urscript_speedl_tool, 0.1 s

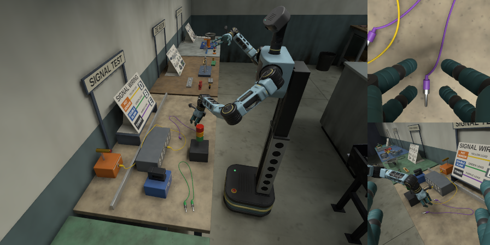R 283 430 1643, -58 16 -80, -77 21 60, 112, tips 19 -66 131, 19 66 131, -19 66 131, -19 -66 131. L 62 870 1198, -26 95 15, 51 1 86, 26, tips 18 21 131, 19 -21 131, -19 -22 131, -19 21 131. Base. Camera 973, -1 59 81, 100 3 0

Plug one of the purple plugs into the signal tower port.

speedl(in_tool([0.000, 0.000, 0.000, 0.00, 0.00, 0.00]), a=5) # right
rq_move(0) # right
set_thumb([0.000, 0.000, 0.000]) # right
set_index([0.000, 0.000, 0.000]) # right
set_middle([0.000, 0.000, 0.000]) # right
set_ring([0.000, 0.000, 0.000]) # right
speedl(in_tool([-0.007, -0.012, 0.082, -0.03, -0.42, 0.00]), a=5) # left
rq_move(195) # left
set_thumb([0.000, 0.000, 0.000]) # left
set_index([0.000, 0.000, 0.000]) # left
set_middle([0.000, 0.000, 0.000]) # left
set_ring([0.000, 0.000, 0.000]) # left
set_base([0.000, 0.000, 0.00])
